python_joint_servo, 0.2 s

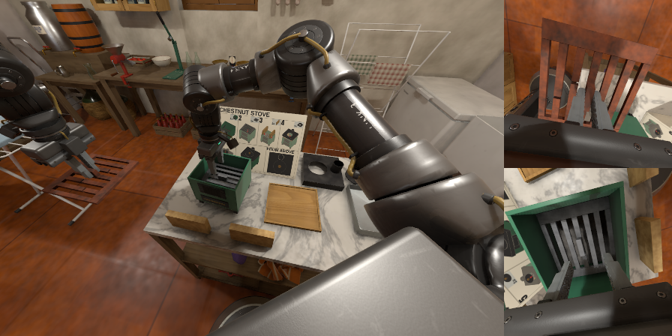R joints 111 5 -117 81 -68 24 116, 578 -80 199, 0 0 -100, -76 65 0, 50. L joints 124 23 -127 83 -72 34 20, 593 263 292, 0 0 -100, 82 -58 0, 12. Torso joints 777. Base. Head -23 46. Camera 126 -31 635, 64 -27 -72, -38 -92 0
right.servo_j([1.929, 0.089, -2.037, 1.411, -1.194, 0.415, 2.022])
right.gripper.move(0.050)
left.servo_j([2.163, 0.394, -2.213, 1.441, -1.262, 0.589, 0.343])
left.gripper.move(0.012)
torso.move(0.777)
base.move(0.000, 0.000, 0.000)
head.move(-0.393, 0.801)

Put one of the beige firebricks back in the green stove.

right.servo_j([1.953, 0.028, -1.983, 1.452, -1.213, 0.422, 2.099])
right.gripper.move(0.051)
left.servo_j([2.168, 0.394, -2.212, 1.442, -1.265, 0.591, 0.343])
left.gripper.move(0.000)
torso.move(0.778)
head.move(-0.391, 0.800)
